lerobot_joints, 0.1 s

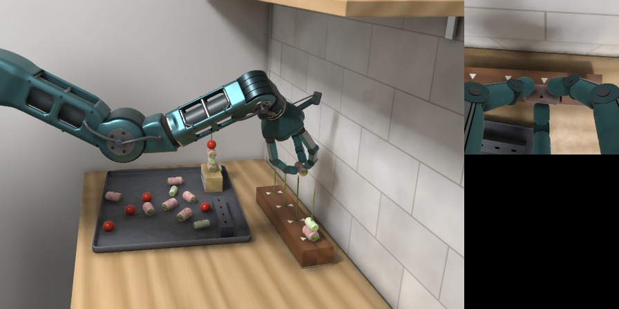R joints 11 53 63 47 -78 103, 750 -26 190, 47 6 -88, -38 -89 -26, 21, tips 0 -18 150, 14 8 150, -19 11 152. Torso joints 692. Base. Camera 355 -980 587, 22 91 -35, 97 -24 1
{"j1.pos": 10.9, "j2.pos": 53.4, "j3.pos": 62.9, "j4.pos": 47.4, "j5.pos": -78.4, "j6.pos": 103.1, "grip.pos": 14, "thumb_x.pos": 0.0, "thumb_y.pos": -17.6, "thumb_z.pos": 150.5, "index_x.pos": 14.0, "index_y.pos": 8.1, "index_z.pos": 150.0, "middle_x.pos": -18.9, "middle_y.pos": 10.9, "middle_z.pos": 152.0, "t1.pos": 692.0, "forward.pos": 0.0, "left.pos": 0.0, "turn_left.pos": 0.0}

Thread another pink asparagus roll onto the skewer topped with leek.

{"j1.pos": 10.9, "j2.pos": 53.0, "j3.pos": 62.6, "j4.pos": 47.5, "j5.pos": -78.0, "j6.pos": 102.6, "grip.pos": 4, "thumb_x.pos": 0.0, "thumb_y.pos": -16.7, "thumb_z.pos": 150.2, "index_x.pos": 11.7, "index_y.pos": 6.9, "index_z.pos": 148.9, "middle_x.pos": -11.7, "middle_y.pos": 6.8, "middle_z.pos": 148.9, "t1.pos": 692.0, "forward.pos": 0.0, "left.pos": 0.0, "turn_left.pos": 0.0}
